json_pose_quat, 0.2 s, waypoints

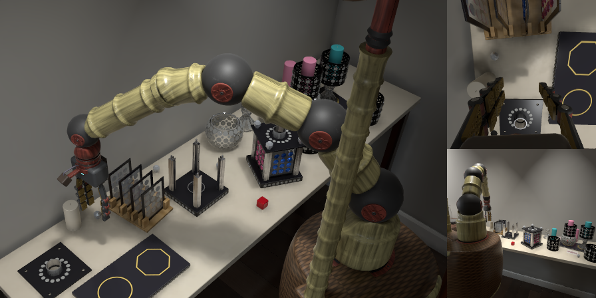R 537 511 896, 0 -1 -100, -94 -35 0, 64. Base. Camera -546 820 2056, 63 -42 -65, -52 -85 5
{"arm": {"position": [0.537, 0.511, 0.896], "rotation": [0.003, 0.822, -0.569, 0.004], "gripper": 0.064}, "base": [0.000, 0.000, 0.000]}

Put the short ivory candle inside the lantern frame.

{"arm": {"position": [0.546, 0.516, 0.905], "rotation": [0.001, 0.853, -0.522, 0.008]}}
